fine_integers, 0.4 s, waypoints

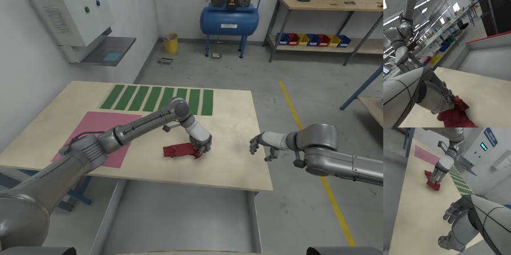R 464 -287 924, 0 1 -100, 70 71 1, 40, tips 14 22 135, 25 79 135, 7 78 135, -11 79 131. L 511 -43 882, -4 -9 -99, 56 82 -10, 0, tips 17 -39 136, 27 -53 135, 7 -56 137, -11 -51 132. Base. Head 0 50. Camera 132 -2 1506, 64 0 -77, 0 -100 0
46447,-28705,92403,-11859,-29082,-103,3995,1388,2229,13459,2515,7850,13544,663,7837,13536,-1124,7936,13112,51074,-4302,88234,-9263,-29864,1579,0,1652,-3920,13583,2660,-5303,13539,726,-5578,13739,-1110,-5136,13177,0,0,0,-13,8775

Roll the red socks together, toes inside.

46438,-28702,92403,-11860,-29081,-102,3981,1374,2241,13458,2492,7819,13572,659,7816,13551,-1122,7941,13109,52432,-1330,87782,-5550,-29450,6921,0,1937,-5989,12900,2301,-4346,13181,618,-4690,13302,-1111,-5127,13175,-10,4,1,-12,8769
